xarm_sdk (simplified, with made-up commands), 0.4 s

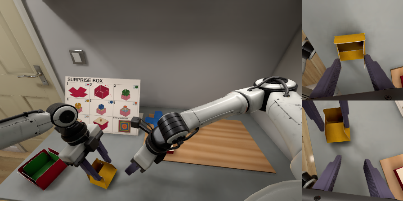R 397 -114 93, 33 33 -88, 50 -85 -13, 52. L 451 -7 77, -17 -18 -97, 70 -71 1, 56. Base. Camera 147 -44 550, 72 -41 -56, -50 -87 0
right.set_servo_cartesian([397.1, -113.8, 92.8, -171.9, -26.7, 26.8])
right.set_gripper_position(344)
left.set_servo_cartesian([451.0, -7.1, 76.6, 179.7, 14.3, 44.4])
left.set_gripper_position(372)
base.move(0.0, 0.0, 0.0)

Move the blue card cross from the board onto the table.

right.set_servo_cartesian([447.2, -198.5, 93.1, -163.3, -11.2, -13.3])
right.set_gripper_position(452)
left.set_servo_cartesian([471.8, 22.7, 141.6, 180.0, 14.3, 43.3])
left.set_gripper_position(365)
base.move(-0.2, 0.0, 0.0)
